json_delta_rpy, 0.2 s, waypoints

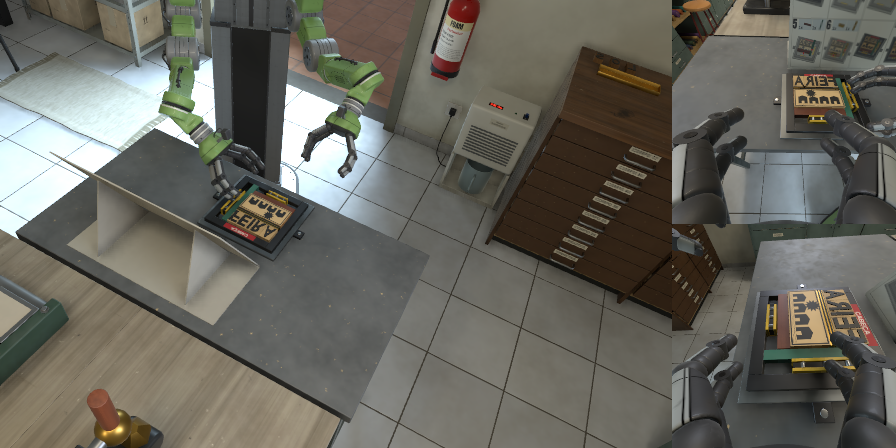R 611 23 57, 39 71 -59, 87 -50 -2, 104, tips 18 -60 147, 18 60 147, -18 57 147, -18 -59 147. L 613 230 139, 69 -40 -60, -50 -87 0, 90, tips 18 53 147, 18 -53 147, -18 -53 146, -18 53 146. Base. Camera 1597 84 1007, -66 14 -74, 6 99 14

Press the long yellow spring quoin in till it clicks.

{"right": {"position": {"x": 0.2, "y": 0.6, "z": -0.6}, "rotation": {"roll": 0.3, "pitch": 2.6, "yaw": 0.0}, "grip": 0.98, "thumb": {"thumb_x": 0.0, "thumb_y": -12.0, "thumb_z": 0.0}, "index": {"index_x": 0.0, "index_y": 12.0, "index_z": 0.0}, "middle": {"middle_x": 0.0, "middle_y": 18.0, "middle_z": -1.0}, "ring": {"ring_x": 0.0, "ring_y": -12.0, "ring_z": 0.0}}, "left": {"position": {"x": 2.2, "y": -0.2, "z": -1.6}, "rotation": {"roll": 0.2, "pitch": 0.1, "yaw": 0.0}, "index": {"index_x": 0.0, "index_y": -0.3, "index_z": 0.0}, "middle": {"middle_x": 0.0, "middle_y": -0.3, "middle_z": 0.0}, "ring": {"ring_x": 0.0, "ring_y": 0.0, "ring_z": 0.1}}, "base": {"forward": 0.4, "left": -0.6, "turn_left": 0.0}}
